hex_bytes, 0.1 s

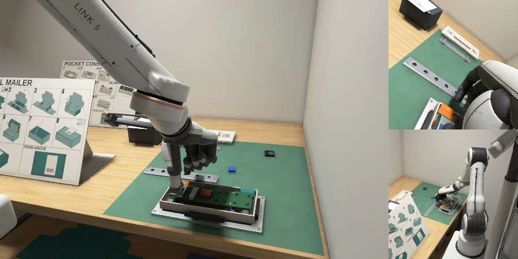R -37 360 574, 1 100 3, 31 -4 95, 26, tips 23 33 158, 24 99 157, 8 61 106, -14 57 94, -30 56 84. Base. Camera 1199, -1 36 93, 100 4 0

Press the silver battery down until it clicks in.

7FD8057BA800800800C8C800800800800800800800800800800800800800800800800800800
